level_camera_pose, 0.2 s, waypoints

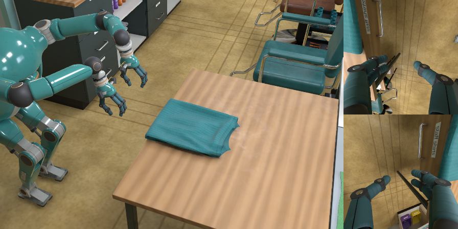R -239 1049 1273, 32 94 -12, 87 -34 -34, 44, tips 0 -31 145, 12 31 147, -12 30 147. L -161 1016 1444, 22 97 -7, -90 23 36, 55, tips 0 37 146, 12 -35 146, -12 -35 146. Base. Camera 1211, 0 64 77, 100 -1 0
R440762568532594488587466466044t500500500i500500500m500500500 L460754611522597493410523536055t500500500i500500500m500500500 B500500500

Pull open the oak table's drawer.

R447767570546587483581451469045 L465753609532594488413534534055
